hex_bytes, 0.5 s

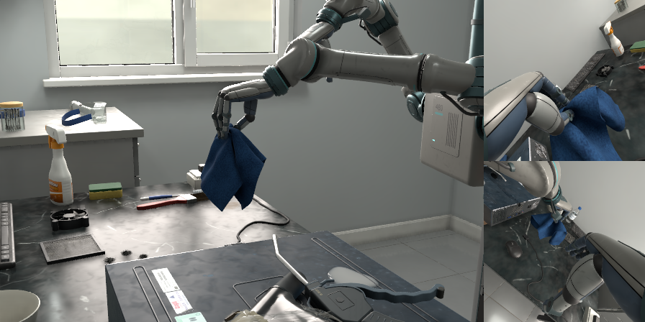R 165 94 1259, 0 100 0, -87 0 -49, 93, tips 15 -10 122, 21 103 119, 4 105 123, -13 105 119, -28 101 98. L -33 193 1074, -32 95 1, 95 32 -1, 3, tips 17 -38 120, 22 -57 122, 5 -55 124, -13 -48 120, -28 -50 106. Camera 469, 0 23 97, 100 0 0

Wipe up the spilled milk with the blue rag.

8018008008008008000008008008008008008008008008008008008008008008003389FC6387966E4448FFF800800800800800800800800800800800800800800800
